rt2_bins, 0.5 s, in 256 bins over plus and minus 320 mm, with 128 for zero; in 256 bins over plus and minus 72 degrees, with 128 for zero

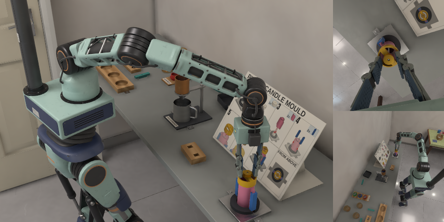R 259 -589 156, 1 1 -100, 81 -58 0, 35. Base. Camera -647 -1303 1078, 54 66 -53, 77 -64 -2

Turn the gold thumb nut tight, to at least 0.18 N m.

0 128 128 128 128 128 128 228 128 128 128
